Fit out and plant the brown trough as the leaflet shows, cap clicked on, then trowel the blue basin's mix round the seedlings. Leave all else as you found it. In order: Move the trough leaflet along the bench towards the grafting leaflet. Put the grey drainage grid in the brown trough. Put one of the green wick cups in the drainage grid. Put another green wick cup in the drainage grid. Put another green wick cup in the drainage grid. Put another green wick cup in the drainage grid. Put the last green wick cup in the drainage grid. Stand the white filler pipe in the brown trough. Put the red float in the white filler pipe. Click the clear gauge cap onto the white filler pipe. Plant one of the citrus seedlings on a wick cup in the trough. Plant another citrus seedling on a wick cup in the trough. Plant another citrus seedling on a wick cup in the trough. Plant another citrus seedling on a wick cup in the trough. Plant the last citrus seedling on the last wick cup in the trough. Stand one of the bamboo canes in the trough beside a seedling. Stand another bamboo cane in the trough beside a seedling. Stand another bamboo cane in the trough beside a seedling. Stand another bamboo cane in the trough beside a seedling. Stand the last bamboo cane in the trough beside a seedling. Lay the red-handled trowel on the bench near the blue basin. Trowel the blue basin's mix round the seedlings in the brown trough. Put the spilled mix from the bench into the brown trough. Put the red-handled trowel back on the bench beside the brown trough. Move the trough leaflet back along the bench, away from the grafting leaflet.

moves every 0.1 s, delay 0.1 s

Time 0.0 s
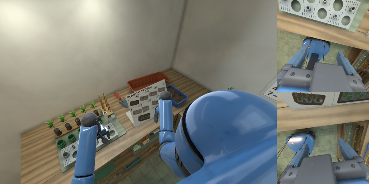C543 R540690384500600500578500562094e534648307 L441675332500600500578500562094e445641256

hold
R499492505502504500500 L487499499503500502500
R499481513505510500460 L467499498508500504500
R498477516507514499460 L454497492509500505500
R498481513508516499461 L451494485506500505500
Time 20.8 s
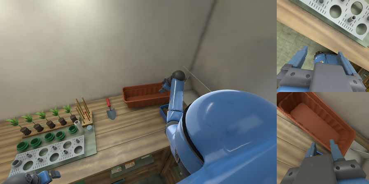C543 R544653427475585546550470582044e545636328 L386678283484597520579500562094e441654216

B497492560
B497490567
B497490572
B497490575
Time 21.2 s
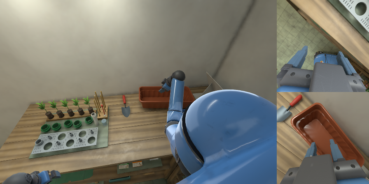C543 R544653427475585546550470582044e546636327 L386678283484597520579500562094e441654216

B497489576
B497489575
B497490573
B497490570
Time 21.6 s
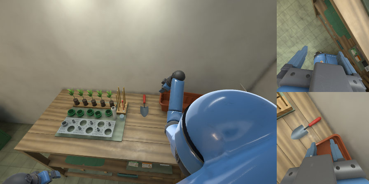C543 R544653427475585546550470582044e546636327 L386678283484597520579500562094e441654216

B497491565
B497492558
B498493549
B498494540
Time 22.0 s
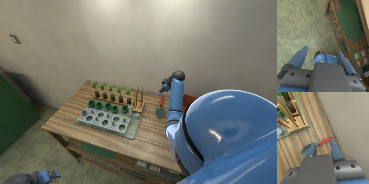C543 R544653427475585546550470582044e545636328 L386678283484597520579500562094e441654216

R500500500 B499496530
B499498518
B500499507
hold
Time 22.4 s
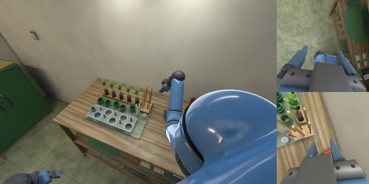C543 R544653427475585546550470582044e544636328 L386678283484597520579500562094e441654215

hold
hold
R480493493498496500500
R460486487496492499500
R452483485495489498500
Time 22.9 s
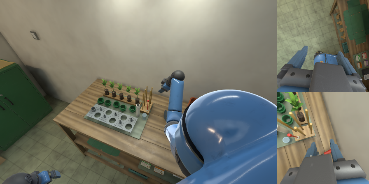C543 R540652426474586545548471583044e542636329 L386678283484597520579500562094e441654215

R451485484494487498500
R451491485493486498500
R452498486494487498500
R452503486495488498500
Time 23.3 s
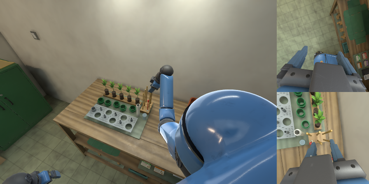C543 R519646419470590532530478593044e534634332 L386678283484597520579500562094e442654215

R451507486496488498500
R452511486496488498500
R453514486496488497500
R454516485495487496500
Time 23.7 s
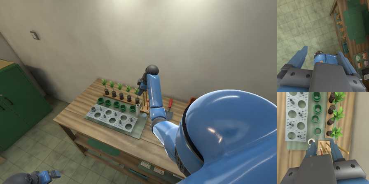C543 R497649413468593520512483598044e524633332 L386678283484597520579500562094e442654215

R455518485495487496500
R457519484495487496500
R458521484494486495500
R459524485495487495500
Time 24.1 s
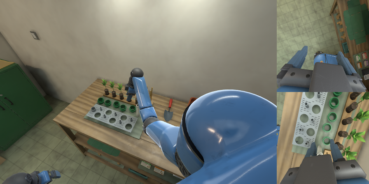C543 R477657406472596506491491599044e515632332 L386678283484597520579500562094e442654215

R461527486496488495500
R466533488497490496500
R473535491499493498500
R485521495500496499500
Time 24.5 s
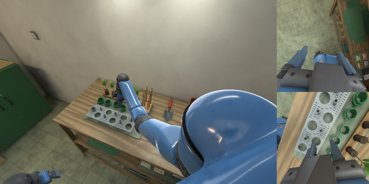C543 R459670400479598494472500596044e505628333 L386678283484597520579500562094e442654215

R496506499500499500500
hold
hold
R499511499
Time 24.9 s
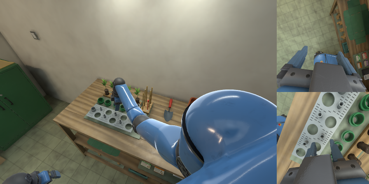C543 R455676399480598493469500595044e503627332 L386678283484597520579500562094e442654215

R496522497
R495526496
R495525497
R496523498
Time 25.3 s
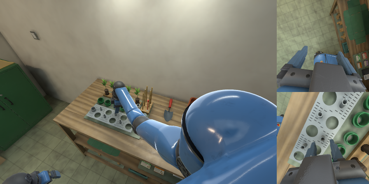C543 R454684398480598493469500595044e503628331 L386678283484597520579500562094e442654215

R497521498
R497519498
R496517499
R498510500
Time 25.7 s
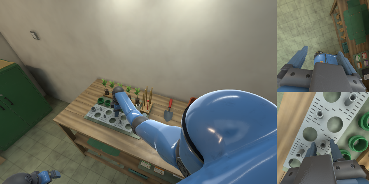C543 R452694397480598493469500595044e501628331 L386678283484597520579500562094e442654215

hold
hold
R500499499500501500460
R500499499500501500460
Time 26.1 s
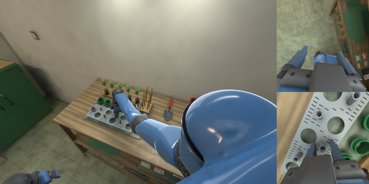C543 R452696397480598493469500595044e501627331 L386678283484597520579500562094e442654215

R500500500500500500460
hold
hold
R500499500500500500467
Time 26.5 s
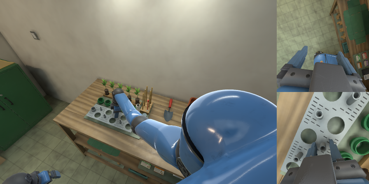C543 R452697397480598493469500595033e501627332 L386678283484597520579500562094e442654215

hold
hold
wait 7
R500498500
hold
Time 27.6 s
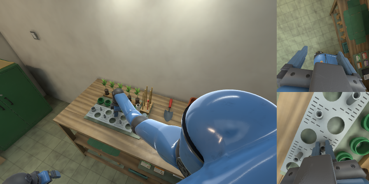C543 R452697397480598493469500595018e501627331 L386678283484597520579500562094e442654215

hold
hold
R501485499
R503469499501501501500
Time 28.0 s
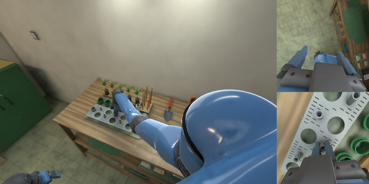C543 R452696397480598493469500595018e501627331 L386678283484597520579500562094e442654215

R509458499502503501500
R516453499502505502500
R525454499504508503500
R532458499505512504500
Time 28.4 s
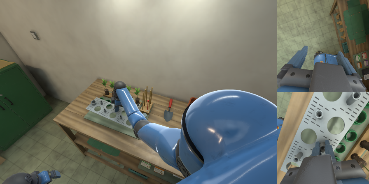C543 R457677397478598499475496597018e505632328 L386678283484597520579500562094e442654215

R534463500505515504500
R533467501505516504500
R530471502505516505500
R526473503504517505500
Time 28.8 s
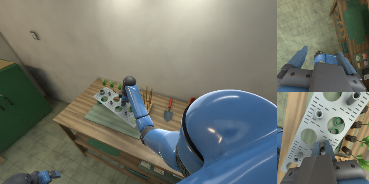C543 R471661397473595513499486599018e512638323 L386678283484597520579500562094e441654215

R522476504503517504500
R520478505503517504500
R517480505503517505500
R515481505503517505500
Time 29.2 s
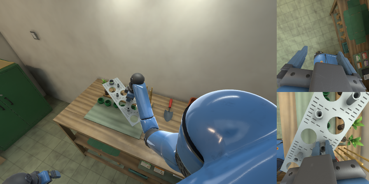C543 R481651399472593525526482595018e517640321 L386678283484597520579500562094e442654215

R515483505502517505500
R515484505502517505500
R514485504502517505500
R514486504501517505500
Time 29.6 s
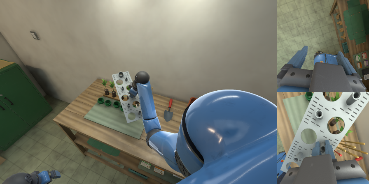C543 R488643401473589536552482583018e519641320 L386678283484597520579500562094e442654215

R516487504501517505500
R517488504501517505500
R519491503501517505500
R521492501501517505500
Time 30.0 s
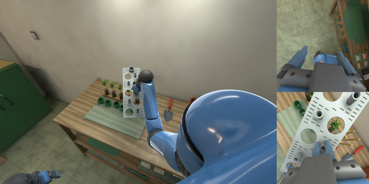C543 R495638403477587544574486566018e521641320 L386678283484597520579500562094e442654215

R523494500501517504500
R526495500501518504500
R528497499500518504500
R531499498500517504500
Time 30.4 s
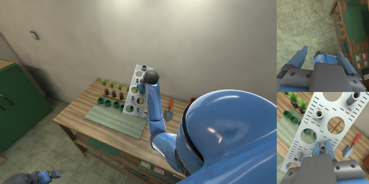C543 R506636403485585550590491543018e524643319 L386678283484597520579500562094e442654215

R533501497500517504500
R535503495500517504500
R537506494499517503500
R538508493498518503500
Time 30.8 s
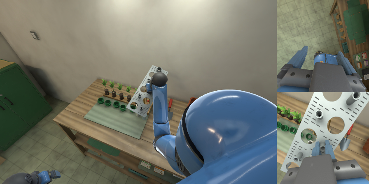C543 R521637402493585552598498517018e528644316 L386678283484597520579500562094e442654215

R539509492498518503500
R540511492498518502500
R541513491497517502500
R541513491497517503500
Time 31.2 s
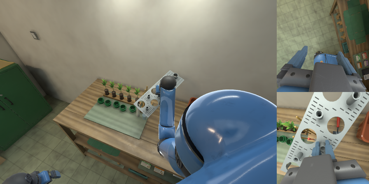C543 R539642398504587549599502489018e533646312 L386678283484597520579500562094e442654215

R542514490497517502500
R544514491496517502500
R547513492496518502500
R550511493496518502500
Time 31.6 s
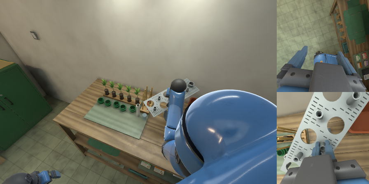C543 R558649394512590542593505463018e538647309 L386678283484597520579500562094e442654215

R551509495496517502500
R552507496496516502500
R553504497496516502500
R554501497496516502500
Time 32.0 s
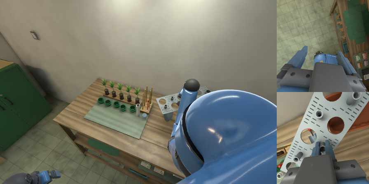C543 R582654392518593531579505439018e546645312 L386678283484597520579500562094e442654215

R553498496497516502500
R552497494498517502500
R550496492498518501500
R548495490498517501500
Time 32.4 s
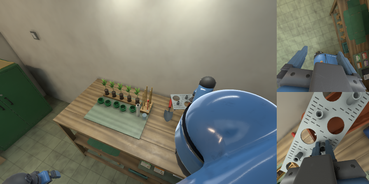C543 R605653390521596521561505421018e557639318 L386678283484597520579500562094e441654215

R546495488498517502500
R546497486498518502500
R546500485498518502500
R544506485498517502500
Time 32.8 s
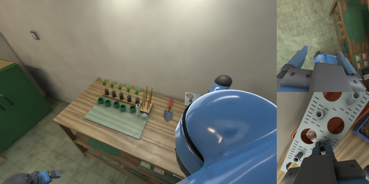C543 R626653384522597512536503407018e568633321 L386678283484597520579500562094e442654215

R538519487498514502500
R529529489498511501500
R515520494499506500500
R504506498
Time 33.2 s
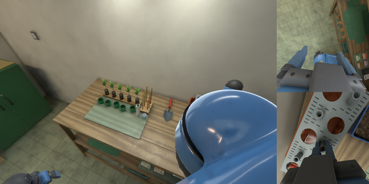C543 R641662379520598504516501401018e576627321 L386678283484597520579500562094e441654215

R499499500
hold
hold
hold
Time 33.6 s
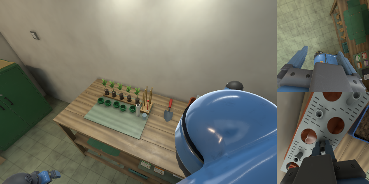C543 R642662379520598504516501401018e577627321 L386678283484597520579500562094e442654215

R500500501
R500500501
hold
hold
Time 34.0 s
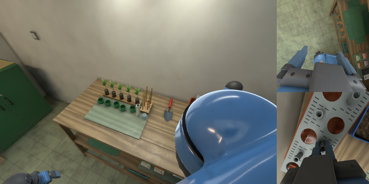C543 R642663379520598504516501401018e577627321 L386678283484597520579500562094e441654215

R498515500500500499500
R497531501
R497537502
R498535503500499499500
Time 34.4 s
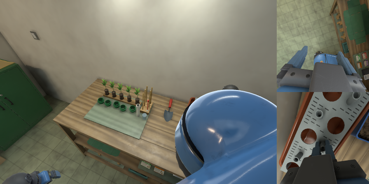C543 R641672380520598504516500401018e575629320 L386678283484597520579500562094e442654215

R498536501
R498535500
R499535500
R500533500
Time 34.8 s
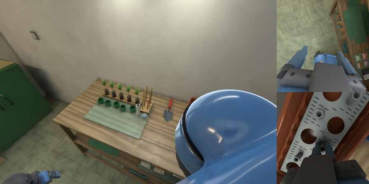C543 R640688380521598504517500402018e574630319 L386678283484597520579500562094e441654215

R500525500
R500515500
R500506500
hold
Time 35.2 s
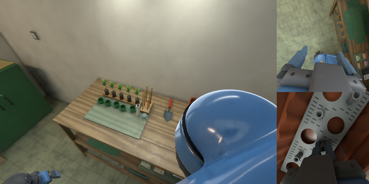C543 R640699380521598504517500402018e574630320 L386678283484597520579500562094e441654215

hold
hold
hold
R500500499500500500522
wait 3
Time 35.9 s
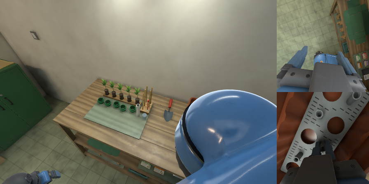C543 R641699380521598504517500402018e575629320 L386678283484597520579500562094e442654215

hold
hold
hold
hold
R498491500
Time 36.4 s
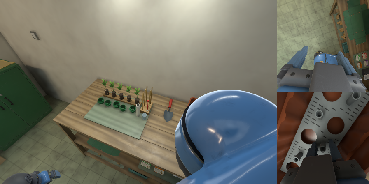C543 R641699380521598504517500401040e574630320 L386678283484597520579500562094e441654215

R494476499
R490464499
R486458499500499499500
R478459500500497499500
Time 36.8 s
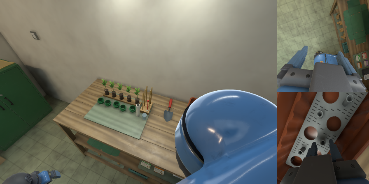C543 R638690380521598504517500402040e572632318 L386678283484597520579500562094e441654215

R466465500500495500500
R457475499500494500500
R451486495499496499500
R448495493499498499524
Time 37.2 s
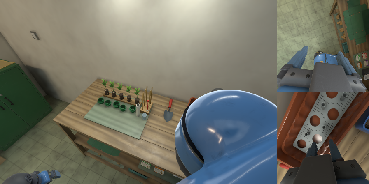C543 R624674380522597506524501403040e564638315 L386678283484597520579500562094e441654215

R447501493500500500500
R447505495500502501500
R447508497500503501500
R447509500501505501500
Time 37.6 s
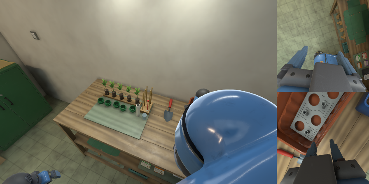C543 R601674377523597506525500403050e551646309 L386678283484597520579500562094e442654215

R447508504501508501500
R447508506502510502500
R447508508503512502500
R448507508503514503500
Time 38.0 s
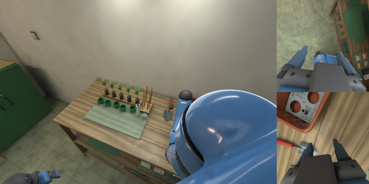C543 R577677378522597506513503401064e541649304 L386678283484597520579500562094e442654215

R450506509504516504500
R452505510505517505500
R455502510506517505500
R457499510506517505500
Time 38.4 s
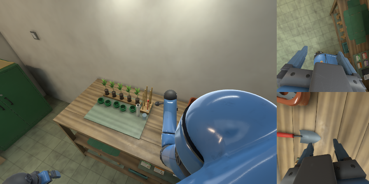C543 R554680382519598507489509401064e535650304 L386678283484597520579500562094e442654215

R458497511506517506500
R459495512505517507500
R458493512505516507500
R455491513504515507500
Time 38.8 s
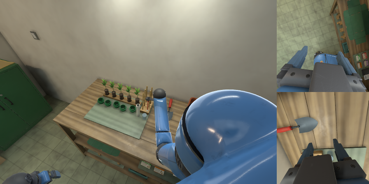C543 R535679388513599511462515409064e531649306 L386678283484597520579500562094e442654215

R453489515503515507500
R451489517502511506500
R451490519500505504500
R455492518499497502500
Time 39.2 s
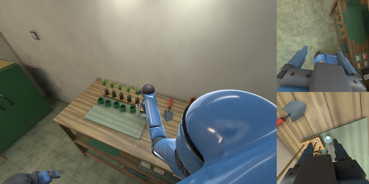C543 R514675394507599513443515419064e524646313 L386678283484597520579500562094e441654215

R461495517497489499500
R469498515496484496500
R477500512497483495500
R484502509497483495500
